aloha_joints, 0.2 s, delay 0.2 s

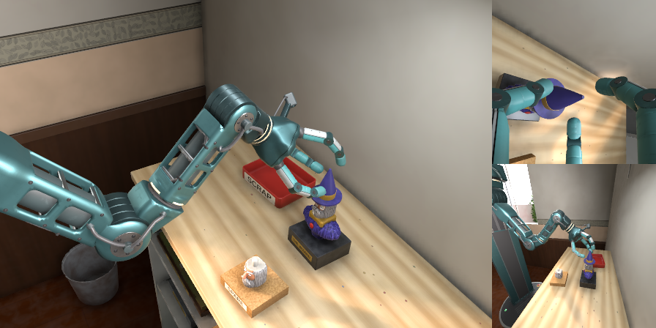R joints -20 31 106 14 -93 81, 643 170 206, 80 -16 -58, 11 -91 41, 57, tips 0 -36 152, 32 19 153, -32 19 153. Torso joints 641. Camera 408 -479 752, 10 78 -62, 99 -12 1
[-0.356, 0.546, 1.843, 0.243, -1.628, 1.418, 0.39, 0.000, -0.036, 0.152, 0.032, 0.019, 0.153, -0.032, 0.019, 0.153, 0.641]

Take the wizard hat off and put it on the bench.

[-0.335, 0.523, 1.756, 0.259, -1.524, 1.374, 0.35, 0.000, -0.034, 0.152, 0.030, 0.018, 0.153, -0.030, 0.018, 0.153, 0.641]
